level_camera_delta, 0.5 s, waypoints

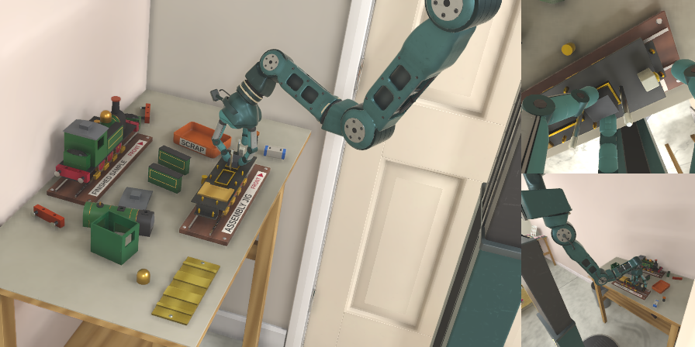R 56 927 1574, 1 100 1, 97 -1 25, 61, tips 0 -20 153, 66 38 152, -17 10 154. Base. Camera 1013, 7 52 85, 99 -12 0

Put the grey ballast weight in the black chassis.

R500501500500500500518t500484497i500500500m490506498 B500500500
